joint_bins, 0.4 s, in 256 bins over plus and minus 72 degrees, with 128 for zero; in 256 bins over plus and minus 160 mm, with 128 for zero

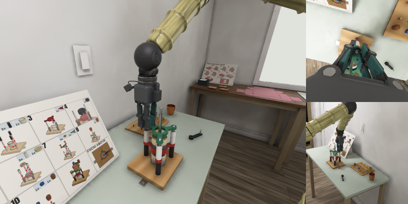R joints 118 28 32 95 -61 -48 76, 790 -214 170, 0 0 -100, -53 -85 -1, 18. Torso joints 752. Base. Camera 769 244 423, 0 -94 -35, -100 -1 3

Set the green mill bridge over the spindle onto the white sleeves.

126 127 128 127 128 129 128 23 128 128 128 128
